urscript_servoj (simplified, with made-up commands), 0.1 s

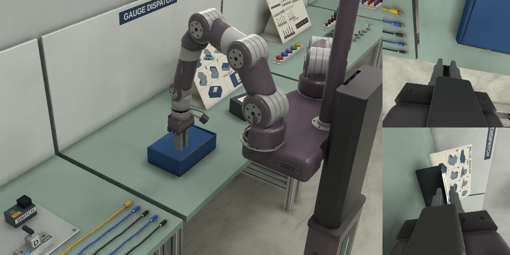R joints 67 96 27 61 -66 -91 -93, 401 -464 77, 100 -2 -1, 1 0 100, 20. L joints -8 30 34 100 2 16 8, 402 135 183, 0 -1 -100, 3 -100 1, 20. Torso joints 878. Base. Camera -495 1308 1174, 50 -69 -53, -80 -60 2
right: servoj([1.1629, 1.6682, 0.4664, 1.0580, -1.1460, -1.5857, -1.6170])
right: rq_move(201)
left: servoj([-0.1471, 0.5184, 0.5984, 1.7458, 0.0330, 0.2788, 0.1458])
left: rq_move(202)
set_torso([0.878])
set_base([0.000, 0.000, 0.0000])

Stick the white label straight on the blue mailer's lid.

right: servoj([1.1431, 1.6635, 0.4647, 1.0583, -1.1213, -1.5804, -1.6119])
left: servoj([-0.1477, 0.5174, 0.5987, 1.7469, 0.0332, 0.2785, 0.1460])
set_base([0.000, 0.000, 0.0001])
